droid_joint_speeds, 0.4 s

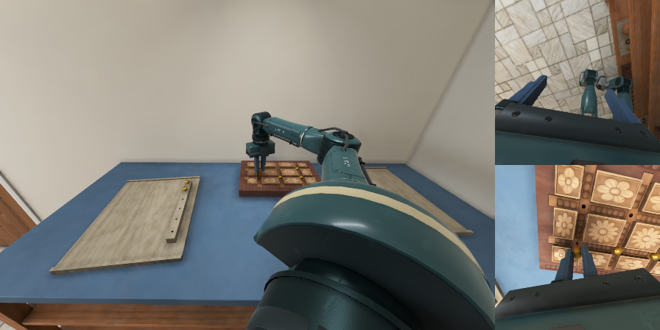R joints 70 84 -67 67 -93 92 18, 381 -643 87, 0 0 -100, -58 -82 0, 16. L joints 89 77 -74 137 100 -100 61, 300 280 148, 1 1 -100, 0 -100 -1, 110. Torso joints 300. Base. Head -57 30. Camera 78 -76 473, 47 -73 -50, -84 -54 0

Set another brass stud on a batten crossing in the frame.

[-0.09, -0.02, -0.04, -0.02, 0.04, -0.13, 0.00, 0.92, 0.00, 0.00, 0.00, 0.00, 0.00, 0.00, 0.00, 0.00, 0.000, 0.000, 0.000, 0.000, 0.00, 0.00]
